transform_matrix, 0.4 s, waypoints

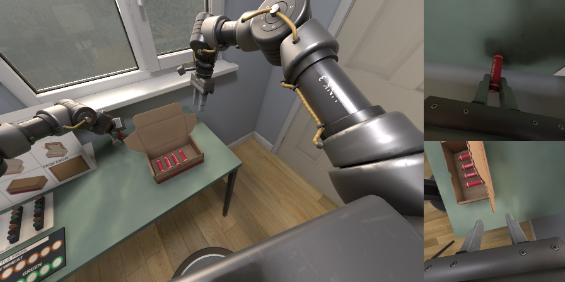R 664 -147 1005, -10 24 -96, 98 22 -4, 44. L 795 237 866, 66 3 -75, -4 100 0, 19. Base. Camera 125 -25 1386, 64 -21 -74, -32 -95 0
right matrix: -0.199 0.975 -0.096 0.664 0.945 0.217 0.245 -0.147 0.260 -0.042 -0.965 1.005; gripper: 0.044
left matrix: -0.747 -0.043 0.664 0.795 -0.035 0.999 0.026 0.237 -0.664 -0.004 -0.747 0.866; gripper: 0.019
base: 0.000 0.000 0.000

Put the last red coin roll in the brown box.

right matrix: -0.199 0.975 -0.095 0.664 0.945 0.217 0.245 -0.147 0.260 -0.041 -0.965 1.005
left matrix: -0.743 -0.040 0.669 0.772 -0.031 0.999 0.025 0.234 -0.669 -0.002 -0.743 0.926; gripper: 0.016
